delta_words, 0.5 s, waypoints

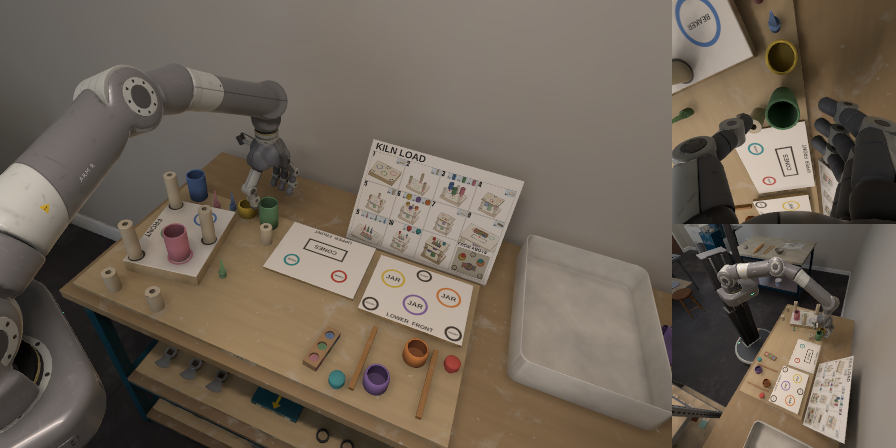R -129 754 941, 0 100 0, 60 0 80, 85, tips 0 -55 176, 30 53 178, 0 53 178, -30 54 178. Base. Camera 1711, 5 67 74, 100 -8 0

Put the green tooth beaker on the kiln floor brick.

R down 46 near 1 tipaway 0 close 40t500521500i500478500m500478500r500478500
